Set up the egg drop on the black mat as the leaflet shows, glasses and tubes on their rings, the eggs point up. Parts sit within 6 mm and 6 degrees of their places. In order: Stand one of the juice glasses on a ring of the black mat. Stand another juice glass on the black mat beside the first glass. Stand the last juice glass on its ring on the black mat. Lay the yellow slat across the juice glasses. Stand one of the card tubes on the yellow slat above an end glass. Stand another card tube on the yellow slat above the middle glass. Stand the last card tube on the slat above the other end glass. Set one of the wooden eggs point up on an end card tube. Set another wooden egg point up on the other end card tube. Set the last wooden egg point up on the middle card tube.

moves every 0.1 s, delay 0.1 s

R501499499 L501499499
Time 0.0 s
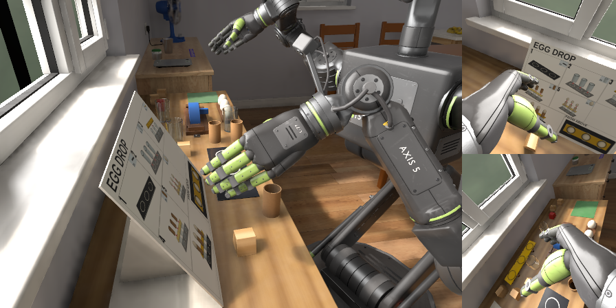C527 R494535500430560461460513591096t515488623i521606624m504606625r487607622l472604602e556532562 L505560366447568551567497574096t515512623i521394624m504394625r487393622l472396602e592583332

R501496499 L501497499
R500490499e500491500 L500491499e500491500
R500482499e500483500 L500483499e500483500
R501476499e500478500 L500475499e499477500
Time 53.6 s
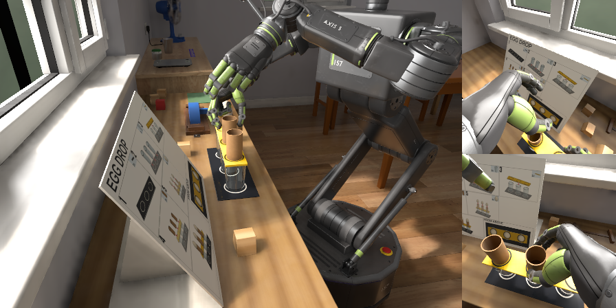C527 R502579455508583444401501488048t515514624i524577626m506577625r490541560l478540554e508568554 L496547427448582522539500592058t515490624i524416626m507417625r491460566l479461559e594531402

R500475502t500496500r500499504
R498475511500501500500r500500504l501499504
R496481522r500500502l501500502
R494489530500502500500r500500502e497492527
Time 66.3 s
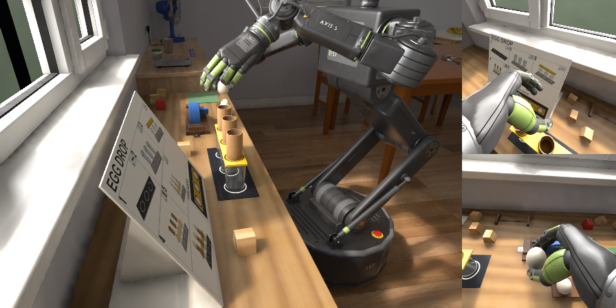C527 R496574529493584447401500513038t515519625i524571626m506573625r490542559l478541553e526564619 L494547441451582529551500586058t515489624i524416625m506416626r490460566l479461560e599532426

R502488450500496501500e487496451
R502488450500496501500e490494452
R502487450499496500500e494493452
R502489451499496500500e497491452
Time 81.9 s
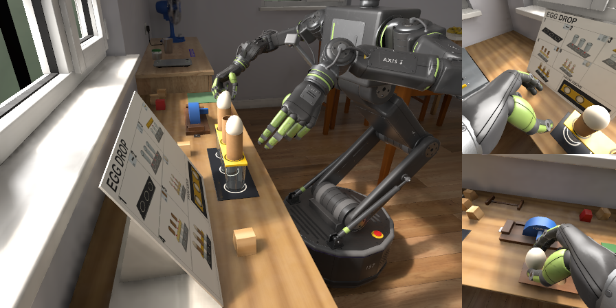C527 R497591555502584446400500496038t515518625i524571625m506571626r490541561l479540556e546557654 L526569408446583515527500596061t515491625i524415625m506415626r490460566l478461559e635539417

R501472453500493500500 L515512459500500501500
R501472453500493500500e469504455 L511511467
R502472453500493500500e471498454 L506508480
R502472453500493501500e474495453 L503505491
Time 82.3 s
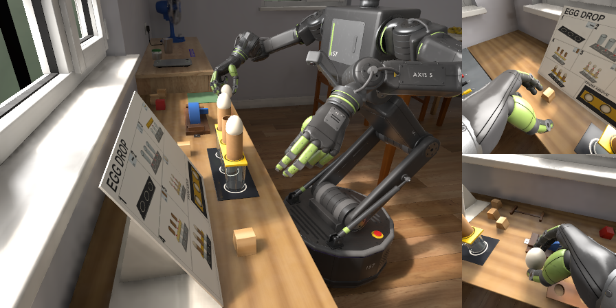C527 R498578531508585448401500484038t515518625i524571625m506571626r490541561l479540556e529561630 L534576389446582515528500596061t515491625i524415625m506415626r490460566l478461559e643539418

R501472454500493501500
R502473454500492500500
R502472453499492500500 L501498501
R502474453499493500500
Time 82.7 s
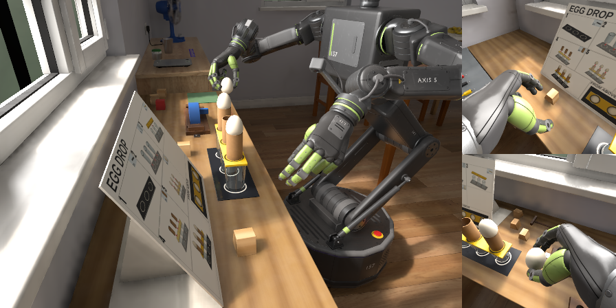C527 R499566510514585449404500473038t515518625i524571625m506571626r490541561l479540556e521557609 L534577387445582515528500596061t515491625i524415625m506415626r490460566l478461559e643539418

R501475453500493500500
R502476452500493501500t502507499r500501499l500500499
R502478451499493501500t502508499
R502481450499493500500r500501498l500501498e501480453
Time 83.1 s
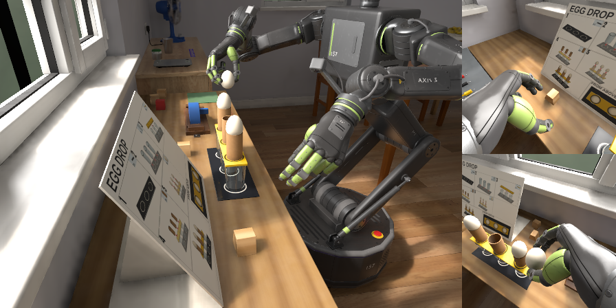C527 R500556489520585451407500462038t516518625i524571625m506571626r490541561l479540555e519550588 L534577387445582515527501596061t515491625i524415625m506415626r490460566l478461559e643539418

R502486450500493500500t500507499e504478454
R501491449500494501500r500500498
R501503452499496501500l500500499
R501515459499497501500
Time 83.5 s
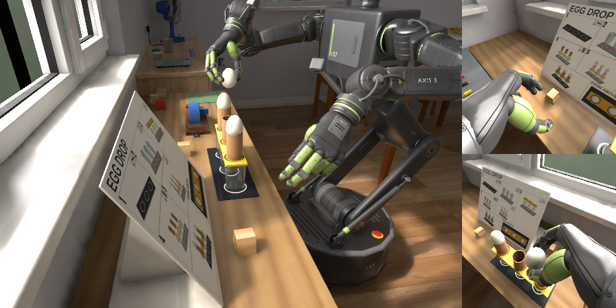C527 R501552469524585454411500454038t516518625i524571625m506571626r490542559l479541554e521543572 L534577387445582515527501596061t515491625i524415625m506415626r490460566l478461559e643539418

R501525473e509500479
R500530486499500500500e504503492
R499526496
R500519500t500506499
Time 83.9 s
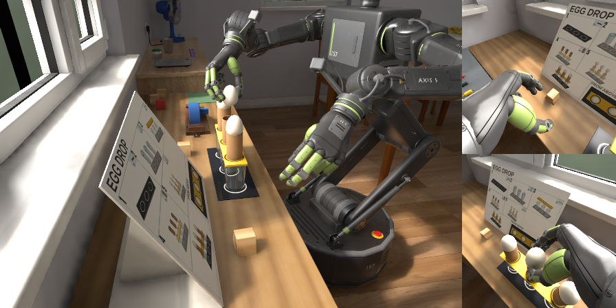C527 R502563455526585455413500451038t516518625i524571625m506571626r490541559l478541553e525544562 L534577387445582515527501596061t515491625i524415625m506415626r490460566l478461559e643539418

R500508501t500505499r500500501l500500501
hold
Rt500506499
Rr500500501
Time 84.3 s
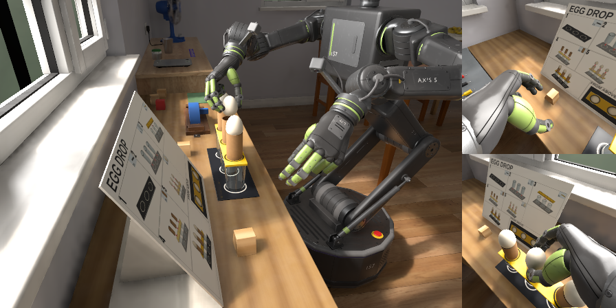C527 R502566455525585454413500451038t516518624i524571625m506571626r490541559l478541554e525546562 L534577387445582515527501596061t515491625i524415625m506415626r490460566l478461559e643539418

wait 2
R500499503 L500498502
L500497503
R500499503
hold
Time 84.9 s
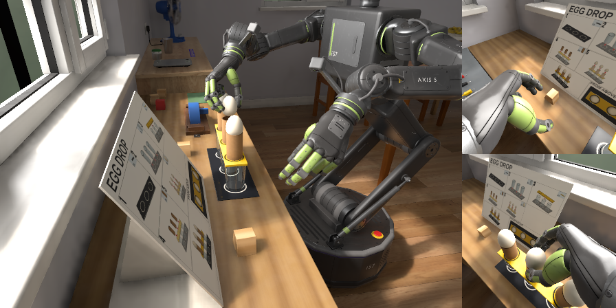C527 R501567455525585454413500451038t516518624i524571625m506571626r490541560l478541554e525546563 L534577388445582515527501596061t515491625i524415625m506415626r490460566l478461559e643539418

hold
hold
R501501500502500502500
R501504499504500503500e501491494
R501506499503500502500e500491496
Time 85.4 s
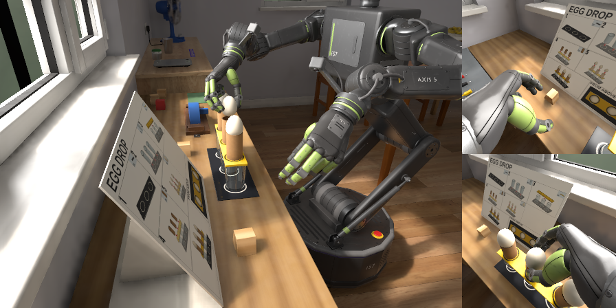C527 R501567455524586456413499451038t516518624i524571625m506571626r490541560l478541554e525544562 L534577388445582515527501596061t515491625i524415625m506415626r490460566l478461559e643539418

R501506501e499495499
R501505502
R500503502500500500500
R500502501
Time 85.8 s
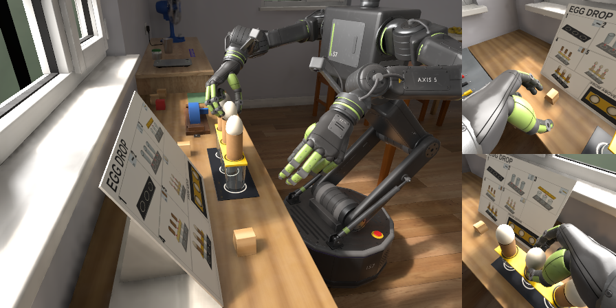C527 R502570455523587457413499451038t516518624i524571625m506571626r490541560l478541554e525544563 L534577388445582515527501596061t515491625i524415625m506415626r490460566l478461559e643539418

R501501501
hold
hold
hold
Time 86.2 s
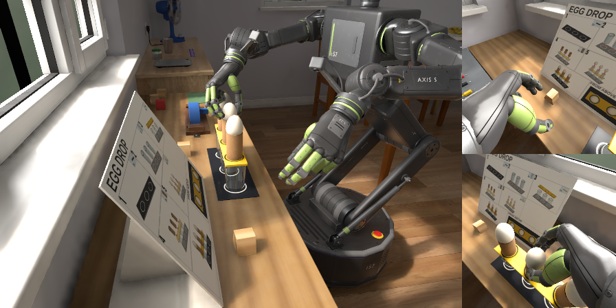C527 R502571455523588457413499451038t516518624i524571625m506571626r490541560l478541554e525544562 L534577388445582515527501596061t515491625i524415625m506415626r490460566l478461559e643539418

Rt500503500i500499500m500498500
R501500501t500501500i500499500m500499500
Rt500498500i500502500m500502500
R501499501t500496500i500504500m500504500
R500498501t500490500i500513500m500513500r500500502l500500501
R500495501i500513500m500513500r500499503l500500502
R501485502t499495500i500509500m500509499r500498503l500500503
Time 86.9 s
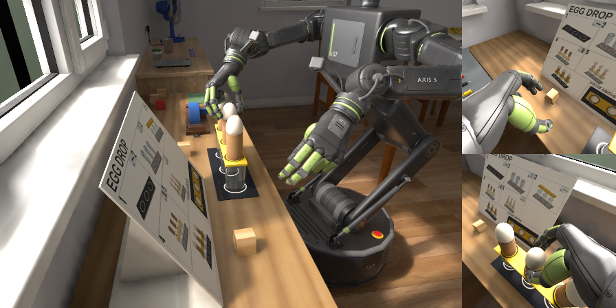C527 R501571455523588458413500451057t516510625i524582626m506582626r490541562l478541555e525544562 L534577388445582515527501596061t515491625i524415625m506415626r490460566l478461559e643539418

R502473503m500502499r500499503l500500502e497479500
R503460507499500499500l500500502e495472505
R504451513497500499500t500501500r500500502l501498503e493473509
R505447516495500498500r500500502
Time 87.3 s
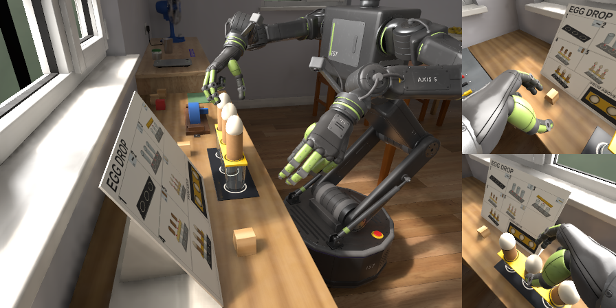C527 R502555457524586456413499451061t515509625i524584626m506584625r490540565l478540558e523534565 L534576388445582515527501596061t515491625i524415625m506415626r490460566l478461559e643539418

R505448518495500497500l500499501
R506454516496500497500
R505462514496500497500
R504472510l501500501
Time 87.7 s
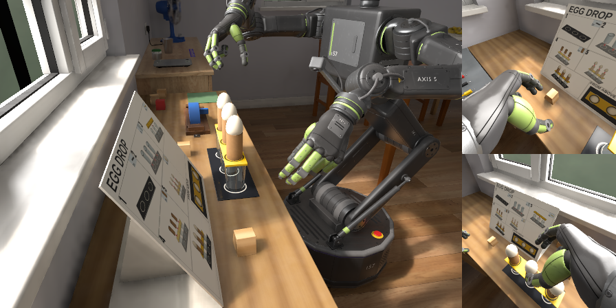C527 R505536463527582450412500452060t515509625i524584626m506584625r490540566l478539559e521527570 L534577388445582515527501596061t515491625i524415625m506415626r490460566l478461559e643539418

R502481507
R502490504
hold
hold
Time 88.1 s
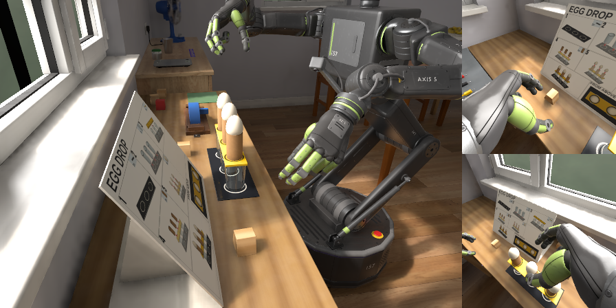C527 R505531465528582450412500452060t515509625i524584626m506584625r490540566l479539560e520525571 L534577388445582515527501596061t515491625i524415625m506415626r490460566l478461559e643539418

R501499501499500500500
hold
hold
hold
hold
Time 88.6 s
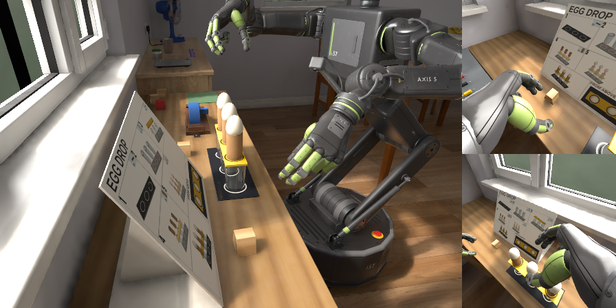C527 R505531465528581449412500452060t515509625i524584626m506584625r490540566l479539560e520525571 L534577388445582515527501596061t515491625i524415625m506415626r490460566l478461559e643539418

hold
hold
hold
hold
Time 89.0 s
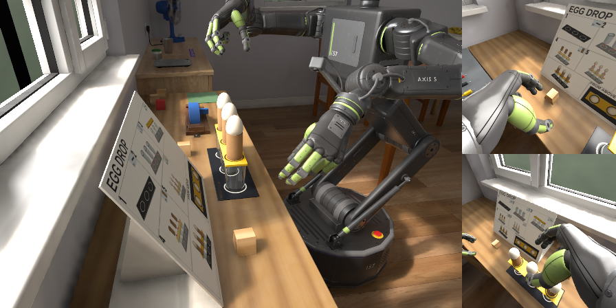C527 R505531465528581449412500452060t515509625i524584626m506584625r490540566l479539560e520525571 L534577388445582515527501596061t515491625i524415625m506415626r490460566l478461559e643539418

hold
hold
hold
hold
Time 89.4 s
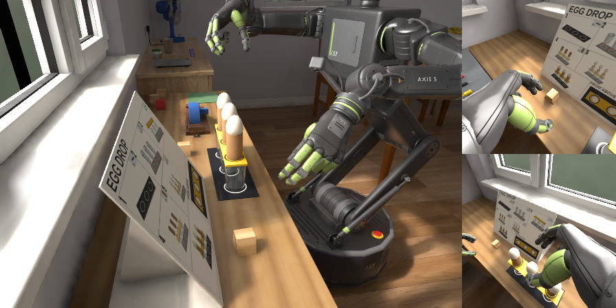C527 R505531465528581449412500452060t515509625i524584626m506584625r490540566l479539560e520525571 L534577388445582515527501596061t515491625i524415625m506415626r490460566l478461559e643539418

done
